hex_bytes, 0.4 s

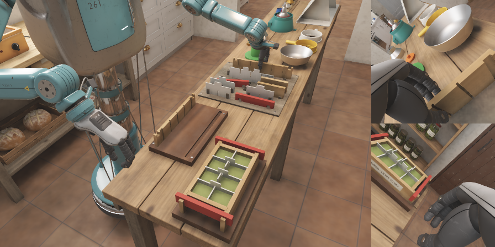R -190 495 482, 0 100 0, 87 0 -49, 22, tips 15 28 125, 24 66 126, 7 65 125. L 302 628 1153, 0 100 0, -45 0 -89, 23, tips 15 -28 125, 24 -66 126, 7 -65 125. Base. Camera 1479, -4 63 77, 100 6 0

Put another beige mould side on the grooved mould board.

800800800800800800C51800800800800800800800800800800800800800800800FFF8017848017F88948037F886D800800800800
